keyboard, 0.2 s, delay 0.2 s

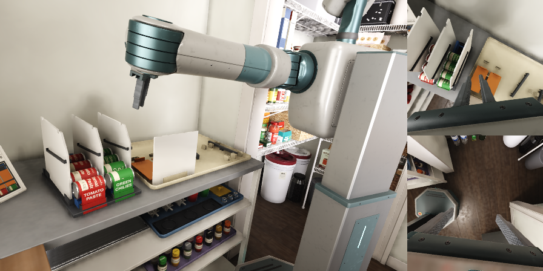R 835 325 1229, 0 100 0, 92 0 39, 128. L -233 163 870, -23 95 21, 24 -16 96, 24. Base. Camera 467, 3 29 96, 100 -10 0

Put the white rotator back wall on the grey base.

L> d43 f17 w2 k2 q14 l5
